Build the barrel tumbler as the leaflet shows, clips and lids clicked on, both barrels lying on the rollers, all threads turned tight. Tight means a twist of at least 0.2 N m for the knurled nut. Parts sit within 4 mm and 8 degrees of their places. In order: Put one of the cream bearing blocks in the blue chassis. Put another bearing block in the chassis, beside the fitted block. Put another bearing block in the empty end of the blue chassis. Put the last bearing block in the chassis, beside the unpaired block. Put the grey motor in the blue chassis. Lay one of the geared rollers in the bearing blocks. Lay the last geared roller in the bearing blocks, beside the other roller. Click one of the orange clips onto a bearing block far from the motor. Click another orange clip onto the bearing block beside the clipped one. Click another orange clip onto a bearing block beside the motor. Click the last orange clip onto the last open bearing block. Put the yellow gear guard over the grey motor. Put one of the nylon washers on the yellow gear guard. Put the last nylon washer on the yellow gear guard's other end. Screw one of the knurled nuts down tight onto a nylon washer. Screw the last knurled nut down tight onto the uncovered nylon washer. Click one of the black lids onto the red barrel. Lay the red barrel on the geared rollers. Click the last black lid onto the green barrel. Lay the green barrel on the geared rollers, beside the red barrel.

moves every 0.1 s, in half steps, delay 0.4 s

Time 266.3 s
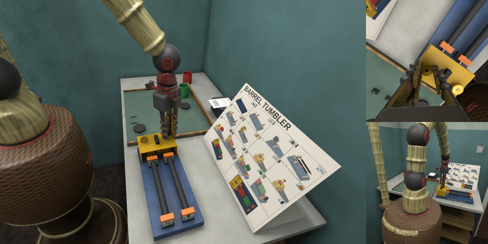C538 R490621387500600499427500432025e418475381

R495500496502612499500
R495500496502612499500
R495500496502610499500
R495500496502608499500
R495500496500592500500
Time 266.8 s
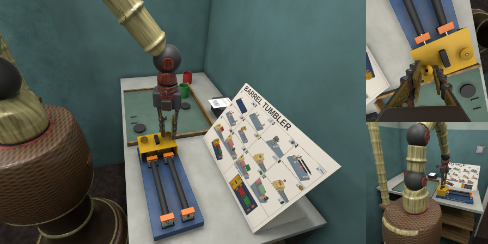C538 R490621387500600500403500524025e418475381

R495500496500570500500
R495500496501538502500
R495500496501514502500
hold
hold
